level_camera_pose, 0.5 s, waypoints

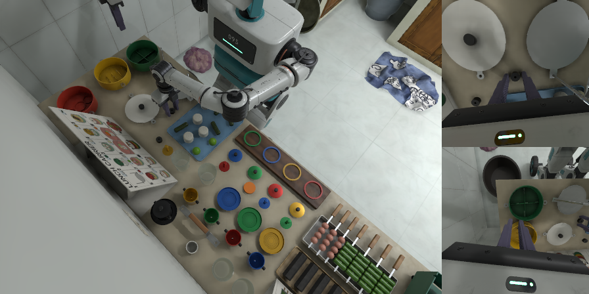R -394 849 942, 2 100 -4, 60 -4 -80, 17. L -177 1030 637, 0 100 0, 69 0 73, 36. Base. Camera 1045, 3 91 41, 100 -4 0
R402712486502600496560496420017 L456758409500600500569500573036 B500500500

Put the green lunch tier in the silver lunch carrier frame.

R404721487507599492542490410017
